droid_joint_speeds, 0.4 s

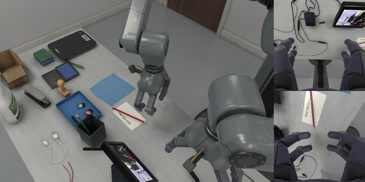R joints -43 133 21 107 -62 55 11, 544 -247 104, 0 3 -100, -94 -34 -1, 45, tips 22 -32 157, 22 32 156, -22 32 156, -22 -32 156. L joints 89 28 -82 75 -93 97 -43, 656 40 215, 0 0 -100, 0 -100 0, 151, tips 22 88 176, 22 -88 176, -22 -88 176, -22 88 176. Torso joints 568. Camera 932 109 777, -43 -49 -75, -76 66 0

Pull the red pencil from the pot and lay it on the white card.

[0.25, -0.13, -0.03, 0.18, -0.05, 0.16, 0.07, 0.70, 0.000, 0.000, 0.000, 0.000, 0.000, 0.000, 0.000, 0.000, 0.000, 0.000, 0.000, 0.000, 0.00, 0.00, 0.00, 0.00, 0.00, 0.00, 0.00, 0.00, 0.000, 0.000, 0.000, 0.000, 0.000, 0.000, 0.000, 0.000, 0.000, 0.000, 0.000, 0.000, 0.003]
